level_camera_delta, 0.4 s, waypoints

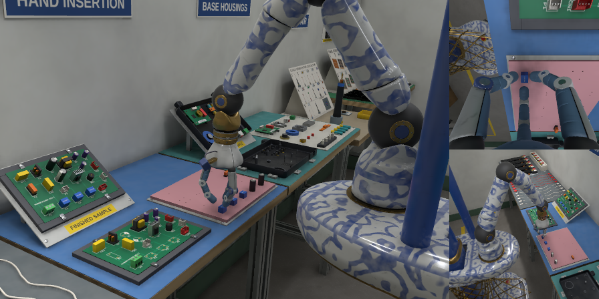R 18 469 1038, 0 100 -1, -49 0 87, 24, tips 0 -20 147, 17 10 146, -17 10 146. Base. Camera 510, 2 31 95, 100 -5 0

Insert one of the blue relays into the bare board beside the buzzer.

R505508508501501499499t500500499i500500500m500500500 B500500500
